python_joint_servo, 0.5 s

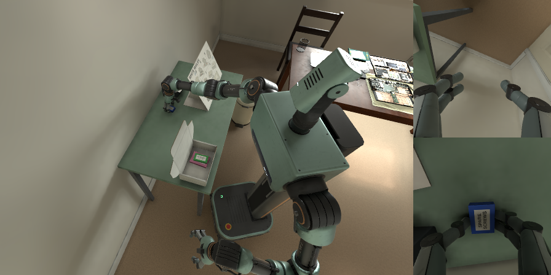R joints 31 43 35 37 -73 -90, 469 -653 818, 6 -4 -100, 57 82 0, 40, tips 0 -28 146, 12 29 147, -12 29 147. L joints -7 33 136 39 -92 -70, 427 251 993, 42 -22 -88, 15 97 -17, 66, tips 0 42 146, 12 -41 147, -12 -41 146. Torso joints 782. Base. Camera 431 304 1906, -14 -52 -84, -98 18 5
right.servo_j([0.537, 0.750, 0.613, 0.648, -1.276, -1.573])
right.gripper.move(0.040)
right.move_thumb(0.000, -0.028, 0.146)
right.move_index(0.012, 0.029, 0.147)
right.move_middle(-0.012, 0.029, 0.147)
left.servo_j([-0.129, 0.583, 2.368, 0.684, -1.605, -1.215])
left.gripper.move(0.066)
left.move_thumb(0.000, 0.042, 0.146)
left.move_index(0.012, -0.041, 0.147)
left.move_middle(-0.012, -0.041, 0.146)
torso.move(0.782)
base.move(0.000, 0.000, 0.000)

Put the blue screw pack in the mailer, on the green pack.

right.servo_j([0.537, 0.748, 0.608, 0.641, -1.272, -1.573])
right.gripper.move(0.022)
right.move_thumb(0.000, -0.016, 0.142)
right.move_index(0.012, 0.020, 0.145)
right.move_middle(-0.012, 0.020, 0.145)
left.servo_j([-0.128, 0.579, 2.368, 0.681, -1.608, -1.217])
left.move_index(0.012, -0.042, 0.147)
